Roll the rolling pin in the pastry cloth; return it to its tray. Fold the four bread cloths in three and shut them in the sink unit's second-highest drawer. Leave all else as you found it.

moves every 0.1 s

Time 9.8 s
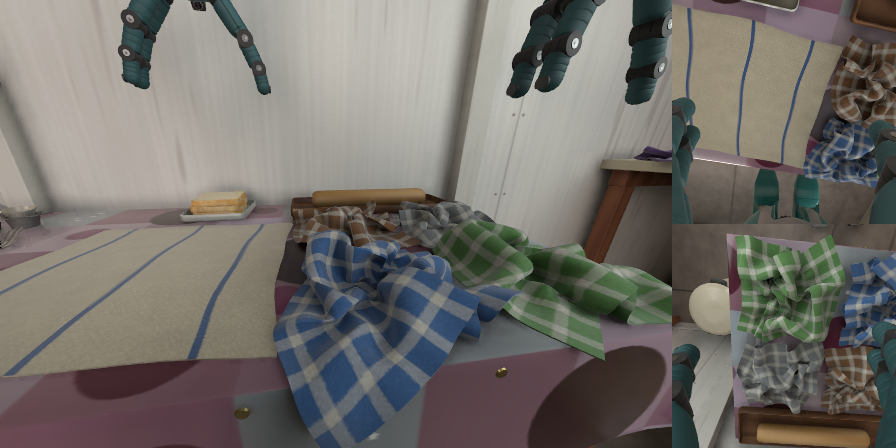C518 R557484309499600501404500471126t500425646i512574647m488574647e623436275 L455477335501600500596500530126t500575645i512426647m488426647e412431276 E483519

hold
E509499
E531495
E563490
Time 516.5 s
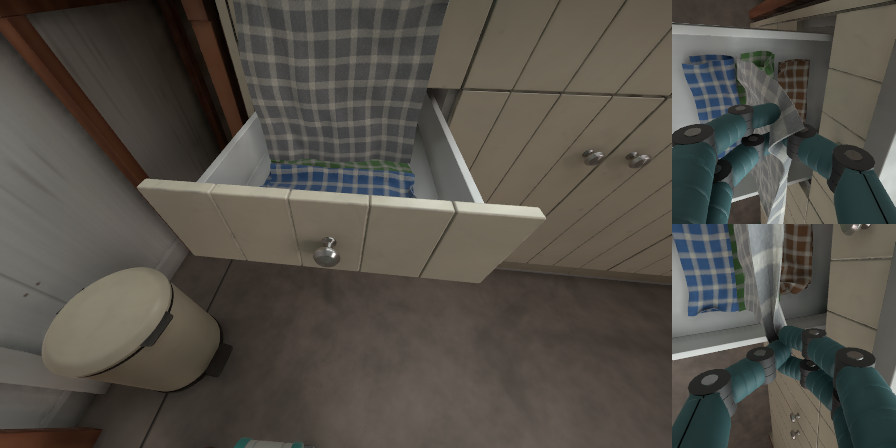C549 R528497341504593537509462592000t500496646i512504648m488501645e594429291 L472498347504593537510463592000t500499644i512489645m488496646e402424301 E507549

R500503497499501500500 L499503496
R500505495 L499505494499500500500
R499507493498500500500 L499507493
R499508491 L499509492498500500500
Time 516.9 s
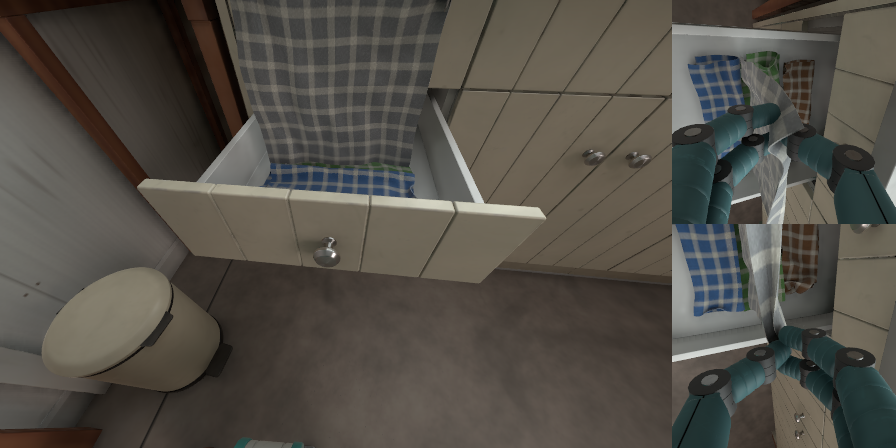C549 R528499340504593536510463593000t500496646i512504648m488501645e594430291 L472500345504593537510463593000t500499644i512489645m488496646e402425301 E507549

R499511489498500500500 L499511490
R499513489 L499513488498500501500
R499514488498500500500 L498514488498500501500
R499514487498500500500 L498514488498500500500
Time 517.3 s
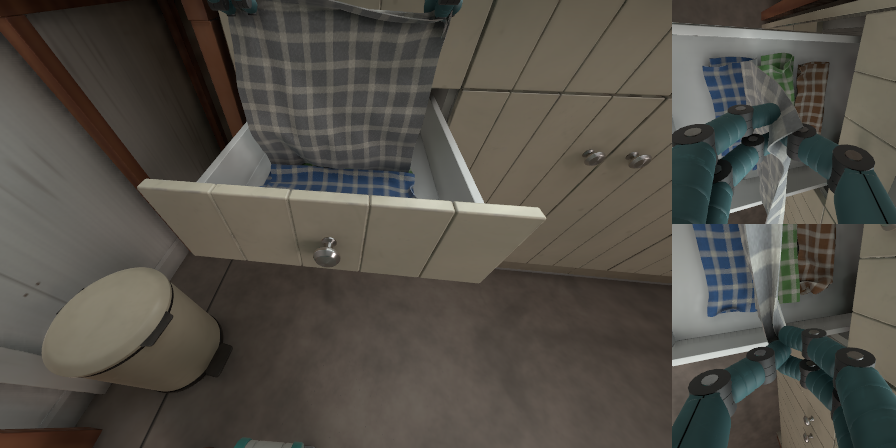C549 R528505334504594533510467594000t500496646i512504648m488501645e594432292 L471505340503594534510466594000t500499644i512489645m488496646e401427302 E507549

R499514487498500500500e500503501 L498514487498500500500
R499514488498500500500e500502501 L499514487498500500500
R498514488498500501500 L499514488498500500500
R498515487498500501500 L499514488498500500500
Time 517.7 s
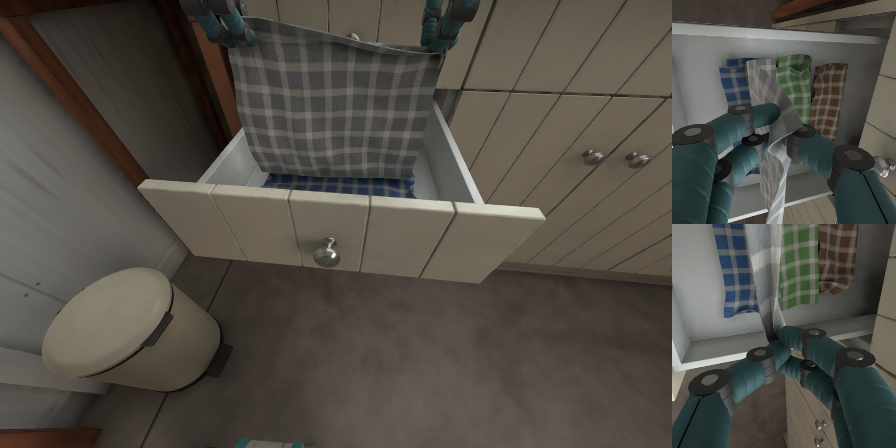C549 R527511329503595531510469595000t500496646i512504648m488501645e594434292 L471512335503595531510469595000t500499644i512489645m488496646e401429302 E507549

R499515487498500500500 L498515488498500500500
R499514487498500500500 L498514487498501500500
R499514488498500500500 L498514487497500501500e501502502
R499514488498500500500 L499514488
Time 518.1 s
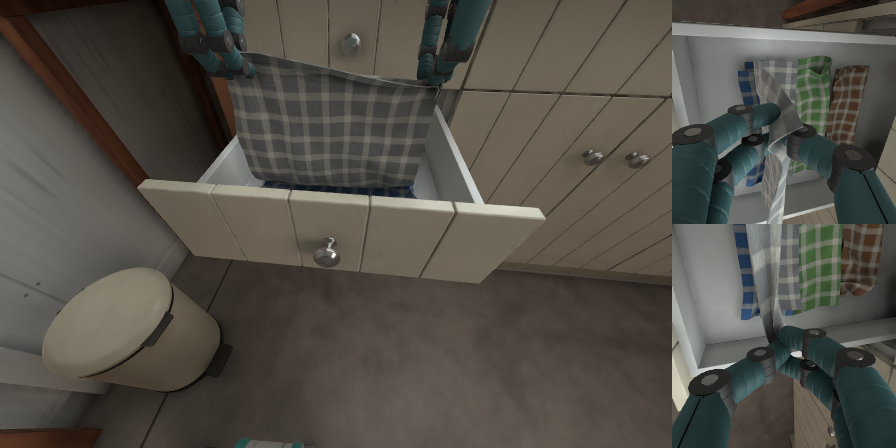C549 R526518323503596528510472596000t500496646i512504648m488501645e594437293 L470518329503596528510472596000t500500644i512489645m488496646e401432303 E507549

R499512490498500500500 L500512490498500500500
R499508492 L499509493
R499505495 L499505496
hold
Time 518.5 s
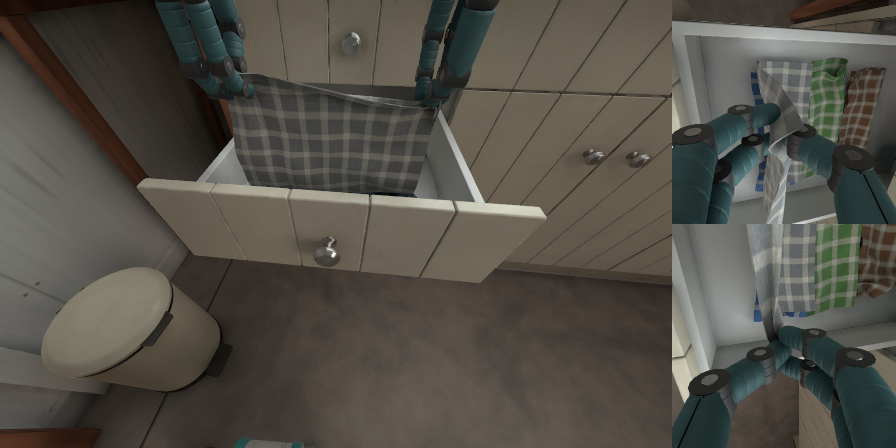C549 R526521320503596526510474596000t500496646i512504648m488501645e594440294 L470522326503596526510474596000t500500644i512489645m488496646e402433304 E507549

hold
hold
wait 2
R501502503 L500502503
R501504507501501500500 L500504506501500500500
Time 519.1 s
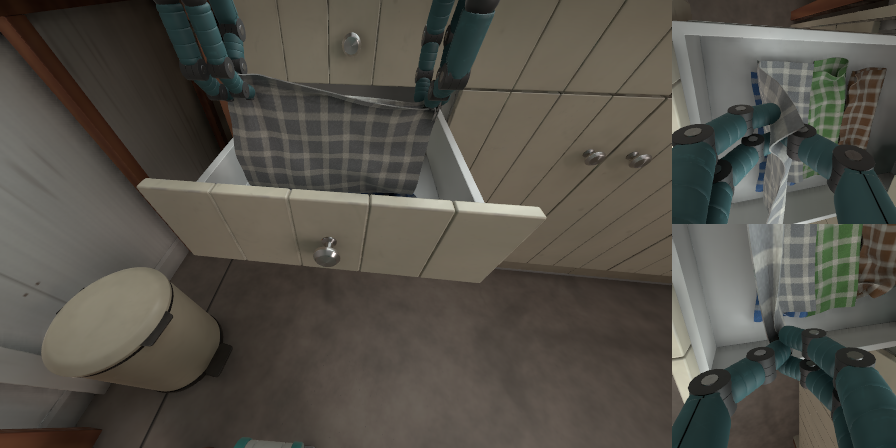C549 R526522320503596526510474596000t500496646i512504648m488501645e594440294 L470522326503596526510474596000t500500644i512489645m488496646e402434304 E507549

R502507512502500500500e499502501 L501507510502500500500
R502509515503500500500e497504502 L502509514503501500500
R502510517503500500500e498505502 L502510516503501500500
R502511516503500500500 L501510516503500499500
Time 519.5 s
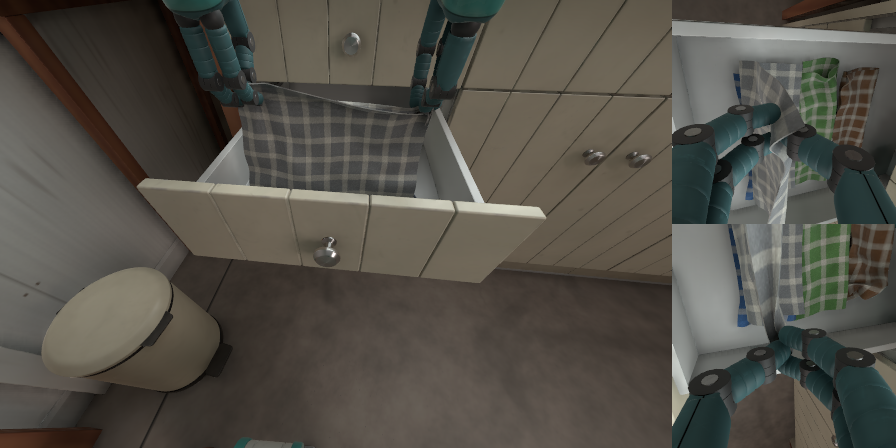C549 R527525325503596529510471595000t500496646i512504648m488501645e593442295 L470526331503596529511471595000t500500644i512489645m488496646e403436306 E507549

R503510517503500500500 L501510516504500499500
R503511516503500499500 L501511515503500500500
R502510515504500499500 L502510515503500500500
R501510514503500500500 L502510514503500499500
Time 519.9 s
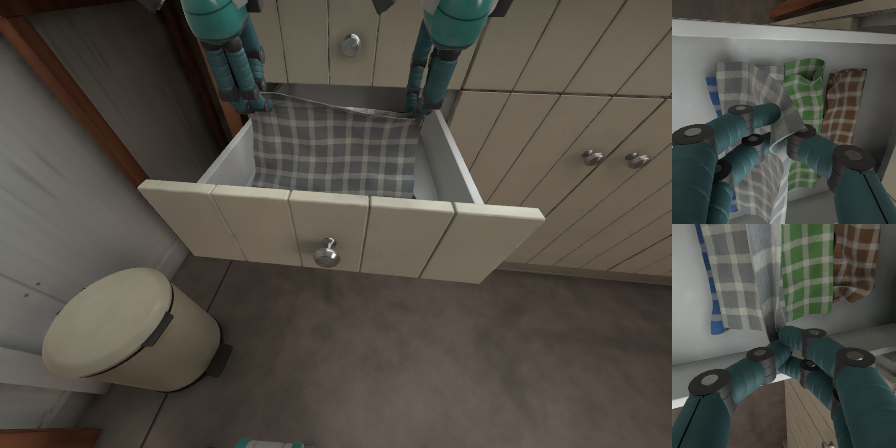C549 R528530334504594534510466594000t500496646i512504648m488501645e591446296 L471531339503594534510466593000t500499644i512489645m488496646e405440308 E507549

R502510514503500500500 L501510512503500499500
R502510514503500500500 L501509513503500500500
R501510513503500500500 L501510512503500500500
R502510513503500500500 L501510513503500500500e507505504
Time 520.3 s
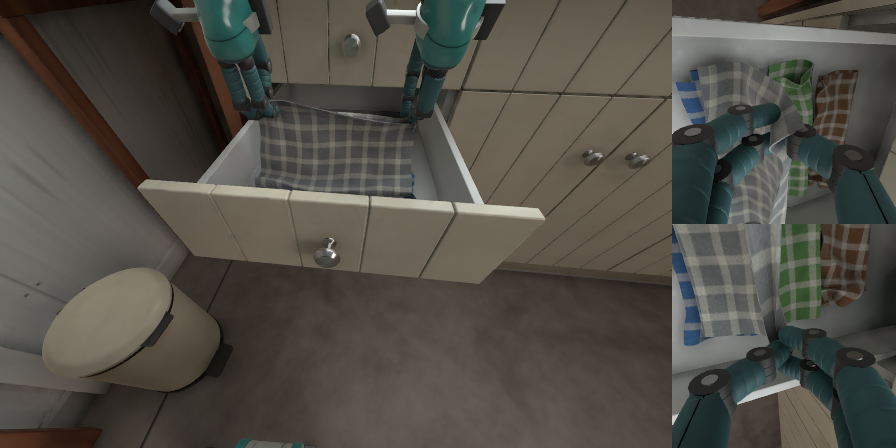C549 R528535340504593537510462592000t500496646i512504648m488501645e590449297 L472535344504592538510462592000t500499644i512489645m488496646e407444309 E507549

R502510513503500499500e495505503 L501510512503501500500
R502510512503500499500 L502509512
R501506510 L501507509502500499500
R501505506 L500505506
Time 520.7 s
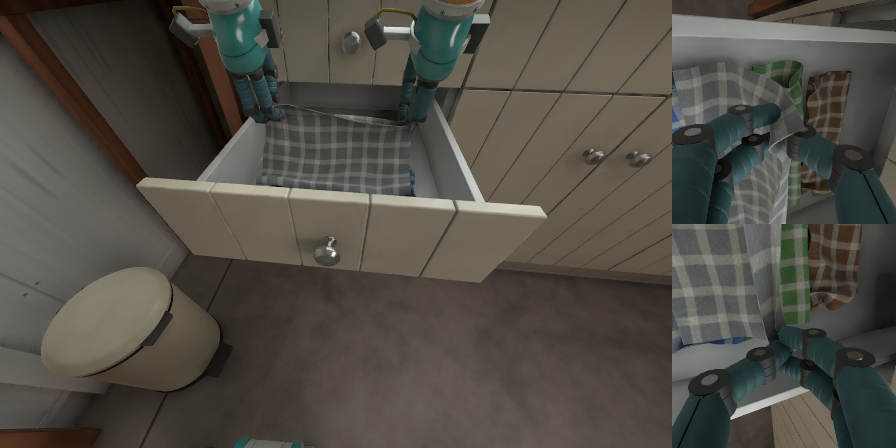C549 R529538345504591541510459591000t500496646i512504648m488501645e589451298 L472539349504591541510459591000t500499644i512489645m488496646e409445311 E507549

R500503503501500500500 L500502503501500500500
hold
hold
hold
R501501501 L500501501
